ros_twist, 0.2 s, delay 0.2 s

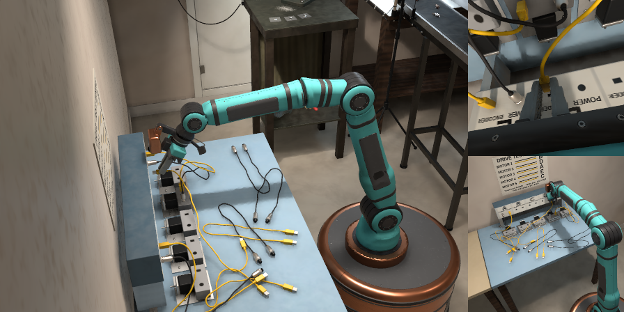R 899 -109 161, 56 -5 -83, 10 100 1, 14. Base. Camera 1071 1380 1283, -22 -77 -59, -95 31 -4

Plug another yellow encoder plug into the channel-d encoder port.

twist: {linear: {x: -0.004, y: 0.006, z: 0.000}, angular: {x: 0.00, y: 0.00, z: 0.00}}
gripper: {position: 0.000}
cmd_vel: {linear: {x: 0.000, y: 0.000}, angular: {z: 0.00}}
